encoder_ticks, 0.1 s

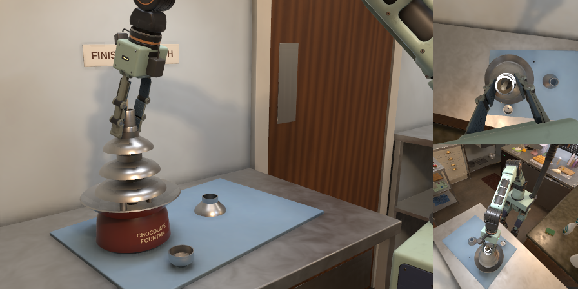R joints -7 36 16 70 -13 57 8, 677 188 277, 31 8 -95, 27 -96 0, 48. Torso joints 402. Base. Camera -83 669 444, 69 -69 -24, -71 -71 -1
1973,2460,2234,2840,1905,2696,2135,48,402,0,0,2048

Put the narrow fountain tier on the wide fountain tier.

1973,2462,2232,2853,1904,2681,2136,39,402,0,0,2048
